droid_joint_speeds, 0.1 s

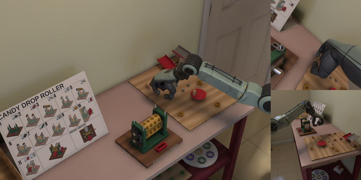R joints -22 16 95 -13 -76 21, 648 203 109, 1 1 -100, 100 1 1, 11, tips 23 35 129, 24 78 131, 8 53 89, -13 48 80. Torso joints 780. Base. Camera -197 1321 1358, 51 -56 -66, -74 -67 0

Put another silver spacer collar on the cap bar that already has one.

[0.20, 0.05, -0.40, -0.31, 0.18, 0.53, 0.91, 0.000, 0.000, 0.000, 0.000, 0.000, 0.000, 0.000, 0.000, 0.000, 0.000, 0.000, 0.000, 0.000, 0.000, 0.000, 0.00]
